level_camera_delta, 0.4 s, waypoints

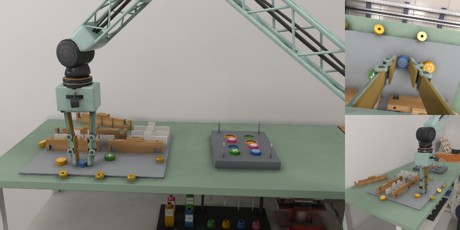R -291 491 1154, 0 100 0, -100 0 7, 34. Base. Camera 530, 0 29 96, 100 0 0

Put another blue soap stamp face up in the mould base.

R510443502500500500490 B500500500
